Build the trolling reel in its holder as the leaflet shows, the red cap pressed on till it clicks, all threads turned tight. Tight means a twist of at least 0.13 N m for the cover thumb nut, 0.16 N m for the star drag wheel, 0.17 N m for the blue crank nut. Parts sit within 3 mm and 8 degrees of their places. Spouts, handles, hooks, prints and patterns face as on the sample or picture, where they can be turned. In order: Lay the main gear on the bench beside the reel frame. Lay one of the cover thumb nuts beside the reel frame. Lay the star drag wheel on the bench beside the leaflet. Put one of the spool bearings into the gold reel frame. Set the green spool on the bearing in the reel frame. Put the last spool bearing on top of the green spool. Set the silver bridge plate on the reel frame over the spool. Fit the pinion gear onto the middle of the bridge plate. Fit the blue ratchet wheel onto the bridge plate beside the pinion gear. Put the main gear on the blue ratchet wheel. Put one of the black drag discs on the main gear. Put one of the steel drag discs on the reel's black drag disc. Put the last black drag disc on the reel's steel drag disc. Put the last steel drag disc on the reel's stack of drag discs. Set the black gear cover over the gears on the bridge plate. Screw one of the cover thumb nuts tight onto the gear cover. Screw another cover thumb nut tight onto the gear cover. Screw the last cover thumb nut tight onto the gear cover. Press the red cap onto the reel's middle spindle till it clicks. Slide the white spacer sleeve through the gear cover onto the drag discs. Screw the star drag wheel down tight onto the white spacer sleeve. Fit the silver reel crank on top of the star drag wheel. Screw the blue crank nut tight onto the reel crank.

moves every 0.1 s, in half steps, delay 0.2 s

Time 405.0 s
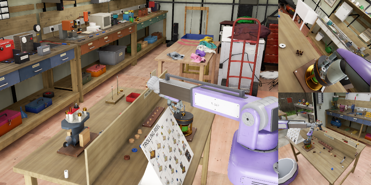C521 R557693669515599498599485499009t514536621i524559622m506560623r492528564l483531556e536644646

R501498498483386501500i500501500m500501500
R501498498484384504500t500497500i500504501m500504500
R501498498484384504500t499496500
R502498497484384504500i500502501m500502500
R501498498484384504500t500498500i500501500r500500502l500500502
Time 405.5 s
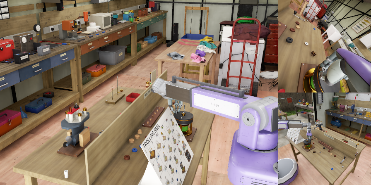C521 R557693669515599496573491568014t515533621i525561623m506563623r492528565l483531556e546642629

R503498499484382504500t501500500i499502500r500501505l500500505
R503498499484384504500r500501506l500501510
R503498499483384506500i499501500l500501507
R504498500483384506500r499502505
R503496502483384506500t500502501i500494499m500496500r499502507l500502507
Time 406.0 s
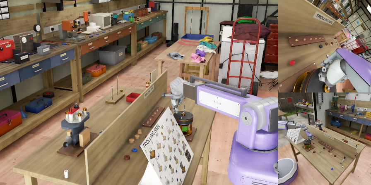C521 R557693669517599496484506599020t515530621i524565623m506565623r492529569l483531561e568639622

R501496503483384506500t500504501m500495500
R499496502484404507500m500495500l500501505
R499498502490444506500t500505500i500497500m500496500
R500500500499502502500t500508496i499498499m500497498r500499498l500499500
R500500500507560500500t501517492i499494498m500493496r500499496l501499497
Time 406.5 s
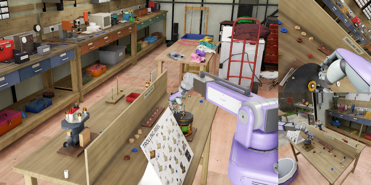C521 R557693669517599498411516544013t515532623i524560622m506561623r491532578l482532570e583637638

R501500498515600498500t501521491i498492498m500492496l502499496
R498498499518614497500t502521491i498491498m500491496r500499496
R498498499520616498500t504521491i498490497r500499496l502500496
R498498499520616498500m499490495r500499496l501499496
R500498500521616496500t506518493i499493498m499491496r500499496l501499496
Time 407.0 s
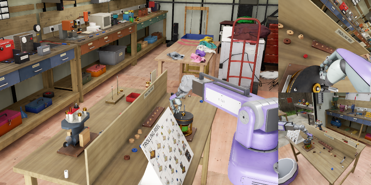C521 R557693669516599496441513580008t513535621i523558622m506559622r491531575l483531566e578637628

R499498502519618495500t507516494r500499496l500499496
R499498502519618495500t508515494i498494498r500499496
R500498500519620495500t509513495i498495499m500491496r500499496l500500498
R502498501517618494500t510512496i498497499m500493497r500499496l501501498
R502496501517618494500t511511496m499491496r500500496
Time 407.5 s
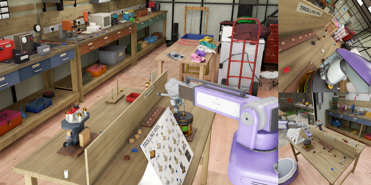C521 R557693669514599497524500597008t511536621i524557622m506560623r492529571l483530561e558641622

R500498500517618494500t512510497i498495499r500500496l500501498
R499498502516618496500t512512496i499494498m499493497
R500498500512594496500t506508498i499496499m500495498r500500497
R502496497507552497500t500509497i499496499m500491496
Rt497510496i499496499m500488495r500501498
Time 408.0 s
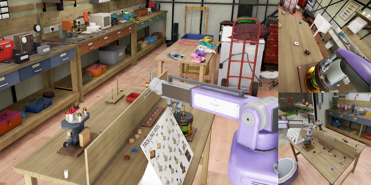C521 R557693670515599498596486522007t519537621i523557622m505561623r492528566l483531557e538644640

Rm500487494
Rt496510496i499495498m500486494
Rt497507498i499497499m500491497r500500499
R500498493499502502500t499502499i500499500m500497499
R500498493499496502500t500499500i500501500m499501500r500499500
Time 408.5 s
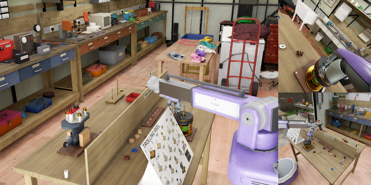C521 R557693670516599498599484499004t521539620i523554621m506561623r492529564l483531556e536645647

R500498493492458502500
R500498493486414503500i499501500m499501499
R501498491482386503500t499499500i499501500
R501498494482380503500t499497500i499502501m500503500r500501500
R502498497482378503500t499495500i500502501
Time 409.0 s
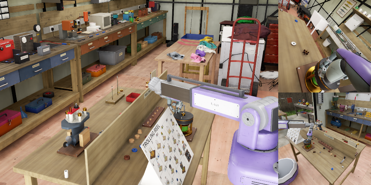C521 R557693670515599497593487534008t522537621i523557622m505563623r492528565l483531556e538644640

R502498497484378504500i500502500
R502498497484378504500t499497500m501500500
R502496497483378506500t499500500m500499500
R501496498483378506500t500501500
R501496498484380507500t494499501i501499500m501499500r499502513l499501514
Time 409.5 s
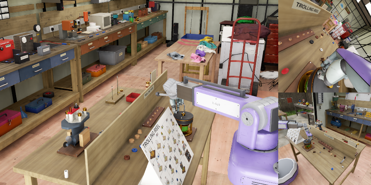C521 R557693669516599496520501598016t521532621i523561623m506565623r492529565l483531557e558641623

R502496501485380505500t494502501i501500500m501496500
R502496501485386505500m501495500
R501496503490422506500t498504500m500495500
R502496501495462504500t500504499i499497499m500498499
R502496501501488503500t501514494i499492498m499495497r500499497l501500498
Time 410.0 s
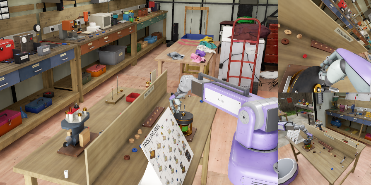C521 R557693669517599496431514571013t515533622i524561623m507562623r492531578l482532570e579637629

R500498500502502501500t502523490i498488497m499490495r500499496l502499496
R500498500507542500500t500518493i499492498m499493497r500499496
R500498500514586497500t500519491i498491497m500492496r500499496l502499496
R500498500518612497500t501520491r500499496l501499496
R499498502521618496500t503522491i498490497m500490496r500499496l501499496
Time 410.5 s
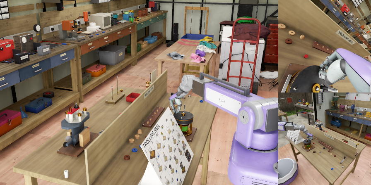C521 R557693669515599496437513577008t515535621i524557622m506560622r492530575l483531566e580637631

R499498502521620496500t506520492i498492497r500499496l501499496
R502496501519620495500t509521492i498493498m499488496r500499496l501500497
R503496502519622495500t512519493i499496499m499488496r500499496
R506496501519622495500t509515494i499499500m499488495r500499496l500501498
R506496501519620495500t509511496i500503501m500490496r500499496
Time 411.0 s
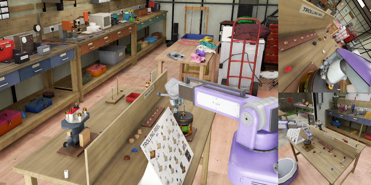C521 R556693669515599497531499595006t511537621i523552620m506564624r492529570l484530560e560640621

R509496501517622494500t506506498i501507502m500491496r500500496l500501499
R509496496516620496500t502503499i501508502m499492497l500501499
R508498495515614498500t498500500i501508502m499493497r500501499l500500501
R506498494509576496500t497499500r500501500l500500504
R507496492501534498500t498498501m500494498r500501503l500500506
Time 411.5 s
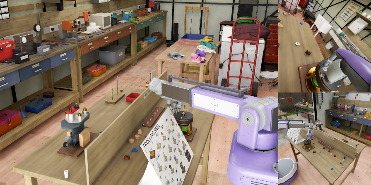C521 R556693670515599499596486524003t518539621i523550620m507564624r492528566l483531557e539644637

R503498490r499501503l500501506
R501498494497502501500t499505499i500498500m499492497
Rt499512496i499494499m499492497r500500498l501500500
Rr500499496l501500497
Rt499506498i499498499m500496498r500500498l501500499
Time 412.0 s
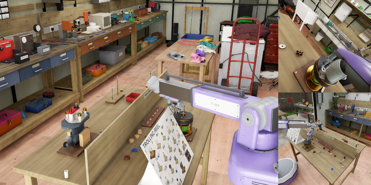C521 R557692670516599498599484499010t517535622i524559622m506561623r492530571l483531563e536644646

Rt500499500i500501500m501500500r500500501l500500501
Ri500502500m500501500
Rt500498500m500501500
Ri500501500m500501500
Rt500498500i500501500m500502500
Rt500495500i500506501m500505500r500500501l500500501
Rt499495500i500508501r500501503l500500502
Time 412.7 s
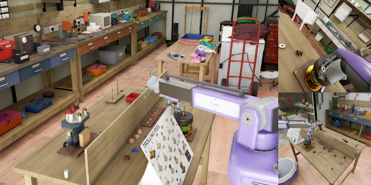C521 R557692669516599498599484500013t517533622i524561622m506563623r492529570l483531562e536644647

Rt498496500i500505501m500502500
Rt498499500r499501503l500500502
Rr499501505l500502507
hold
Rr500501503
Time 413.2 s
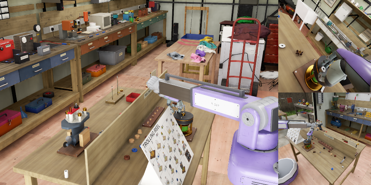C521 R557693669516599497599484500024t516528622i524567624m506567623r492530574l482531564e536644647

hold
Ri500499500
Rl500500501
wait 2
R501474498502498501500
R498452496502492501500
R482448487501480503500
R462466477499468502500
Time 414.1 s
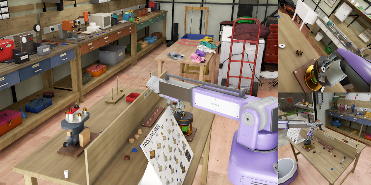C521 R557691670515599498599485500023t515529622i524566623m506567623r491532578l482532570e536643646

R436488467499462502500
R421506457501460503500
R415512451501460503500
R422512451501460503500
R442510461500462504500
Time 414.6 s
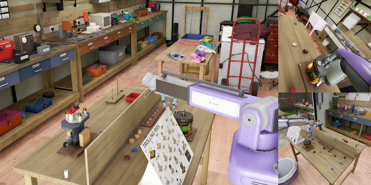C521 R545685664514599501596486525023t515529622i524566623m506567623r491532578l482532570e529637633

R464508474498466503500
R482502487499478502500
hold
hold
hold
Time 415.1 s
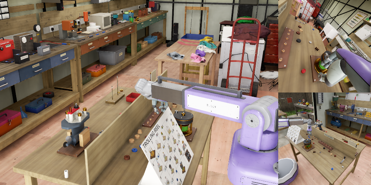C521 R532687656511599504585488552023t515529622i524566623m506567623r491532578l482532570e523639618

R503500499
B499497500
B497491500
B495485500
R503498502 B494479500
B492472500
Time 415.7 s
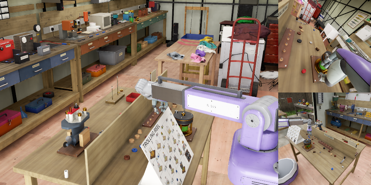C521 R532687656511599505584488552023t515529622i524566623m506567623r491532578l482532570e524639619

B490466500
B488461500
B486455500
B484450500
B483445501
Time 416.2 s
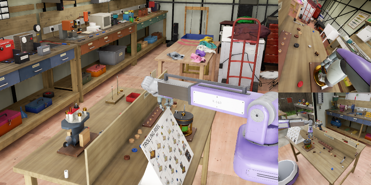C521 R542687669511599505584488552023t515529622i524566623m506567623r491532578l482532570e533639632

B482442501
B481439500
B480435500
B479432500
B479430501
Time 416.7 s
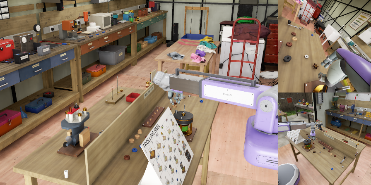C521 R558687690511599505584488552023t515529622i524566623m506567623r491532578l482532570e551639655

B478429500
B478428500
B478427500
B478427501
B478429501
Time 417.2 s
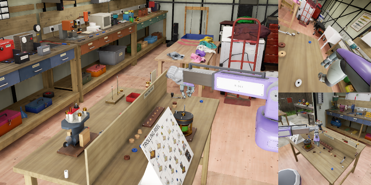C521 R583687722511599505584488552023t515529622i524566623m506567623r491532578l482532570e574639685

B478431500
B480433500
B480435500
B481439500
B482442500
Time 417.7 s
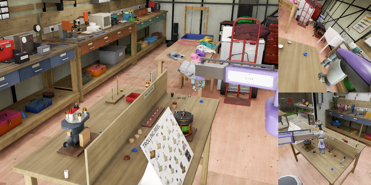C521 R604687749511599505584488552023t515529622i524566623m506567623r491532578l482532570e597639715

B484447501
B485452501
B487457500
B488462500
B490467500
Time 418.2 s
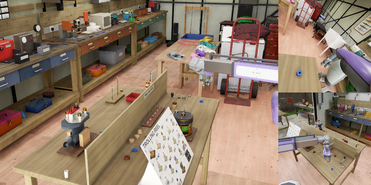C521 R624687777511599505584488553023t515529622i524566623m506567623r491532578l482532570e616639739

B492473500
B494479500
B496486500
B498492500
hold
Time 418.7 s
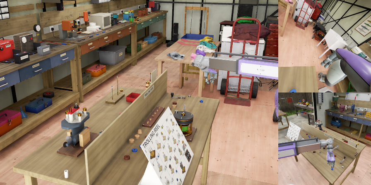C521 R635687790511599505584488553023t515529622i524566623m506567623r491532578l482532570e626639752

hold
hold
hold
hold
R491506511499488502500t500498500i500503500m500502500
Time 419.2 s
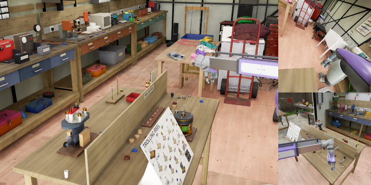C521 R636687791511599505584488553023t515529622i524566623m506567623r491532578l482532570e627639754

R479514520498476503500i500504500
R462528528498468503500t500498500
R449538530497466505500i500501500
R435550533497464505500
R430558535497462505500
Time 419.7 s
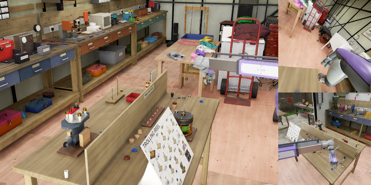C521 R632690795509599505577490563027t515527622i524570624m506569623r491532578l482532570e626641755

R428562538499462506500
R430564539497462505500
R440554538497464505500
R448544536497464505500
R461530530497464505500
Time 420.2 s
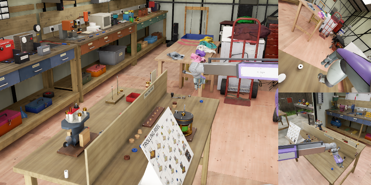C521 R613706805504600503551495586027t515527622i524570624m506569623r491532578l482532570e619652759

R468520525497464505500
R477512519495466504500
R483506513496470502500
R490502508499482502500
R498500503501492503500
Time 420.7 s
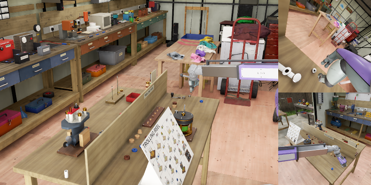C521 R604713811501600500524499597027t515527622i524570624m506569623r491532578l482532570e618658765

hold
hold
hold
R498514496
R495532497
R494540499498502499500
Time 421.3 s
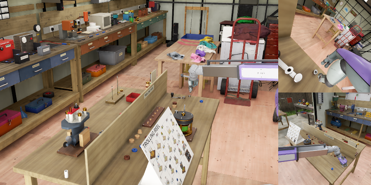C521 R603713812500600500518500598027t515527622i524570624m506569623r491532578l482532570e619658766

R496538500
R498534499
R499528497
R501514498
hold
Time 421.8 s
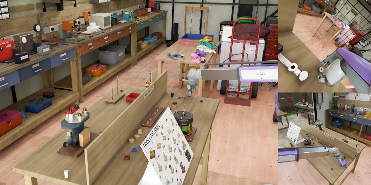C521 R601722812500600500519500598027t515527622i524570624m506569623r491532578l482532570e617666767

R503500499
Rt500504500i500492499m500495500
Rt500506500i500490499m500493500
hold
Rt500505500i500495499m500493499
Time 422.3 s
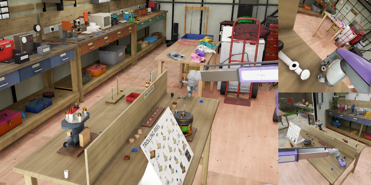C521 R601724812500600500519500598026t515527622i524568623m506568623r491532578l482532570e617668767

Rt500505500i500496499m500494499
Rt500501500i499499500m500499500
Rt501508496i499496499m500497498r500499498l500500499
Rt502516493i498493498m499493496r500499496l501499496
Rt502521491i498489497m499490495
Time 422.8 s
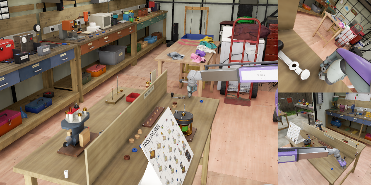C521 R601724812500600500519500598012t515532623i524559622m506560623r491532578l482532570e617668767

Rt502519492r500499496l502499496
Ri498489497r500499496l502500496
Rt501517493r500499496l501500496
Rr500499496l501499496
Rr500499496l500499496
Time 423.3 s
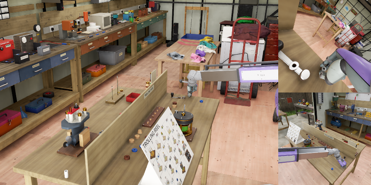C521 R601724812500600500519500598008t516536621i524558622m506559622r491530574l483531565e617668767

Rr500499496l500500496
R501494498500498500500r500499496
R499482495500492500500r500499496
R497470489500486500500t500517493r500500496l500500499
R496466476502476501500
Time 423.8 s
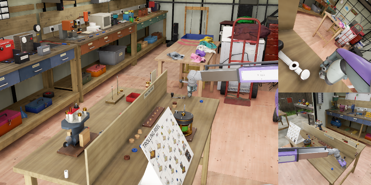C521 R601724812500600500518500598008t516535621i524558622m506558622r492529568l483531558e617667767

R493470465502466501500
R490476454500460500500r500500497
R487480448500460500500
R486480442499460502500
R484482437499460502500
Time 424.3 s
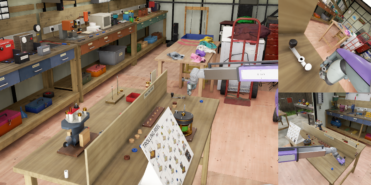C521 R600718805501600500496500600008t515535621i524558622m506559622r492528565l483531557e622662761

R483482431499460502500
R483484427500460500500
R483484424500460500500
R480484420500460500500
R478484417497458501500
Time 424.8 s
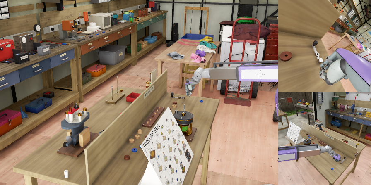C521 R595714790500600500463500593008t515535621i524558622m506559622r492528564l483531557e627658749

R477486414497458501500
R477486411497458501500
R478486409500460500500
R476484408499460502500
R475484410499460502500
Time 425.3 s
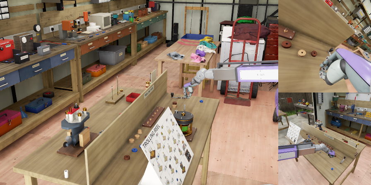C521 R590710769501600500433500574008t515535621i524558622m506559622r492528564l483531557e630655735

R475482410497458501500
R476482413498458499500
R477480414497460501500
R476480416497460501500
R475480415497460501500
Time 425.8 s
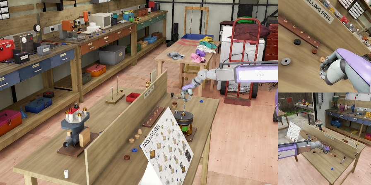C521 R583707747501600501411500546008t515535621i524558622m506559622r492528564l483531557e630651723

R474480416500458500500
R475478417500458500500
R477476418497458501500
R475476417497460501500
R474476419497460501500
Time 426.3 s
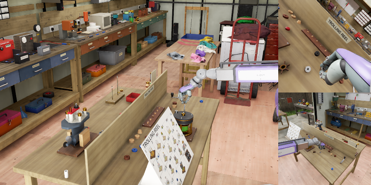C521 R578703728500600501401500517008t515535621i524558622m506559622r492528564l483531557e627647713

R474474419498460499500t499517493m500492497
R475474422498458499500
R475474422498458499500
R474474423497458501500
R476472424497460501500t501516494m500491496
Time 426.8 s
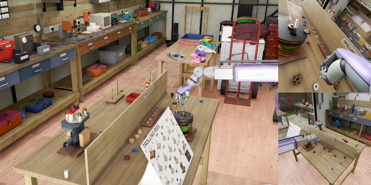C521 R571696706500600501402501479008t514535621i524558622m506559623r492528564l483531557e620643705

R476470424498460499500
R476472424498460499500
R476472424498458499500t502515494i498492498
R477474425497458501500m500492496
R480476425497460501500i498493498
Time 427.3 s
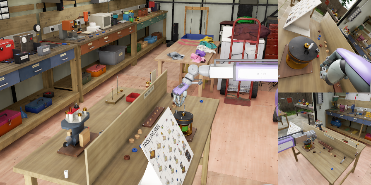C521 R564690687501600501416501446008t513535621i524557622m506559623r492528564l483531557e609637696

R483478424499460502500
R483478424500458500500t502516494i498492498
R486482426498460499500
R492488425498460499500t503517493
R502496427500460500500
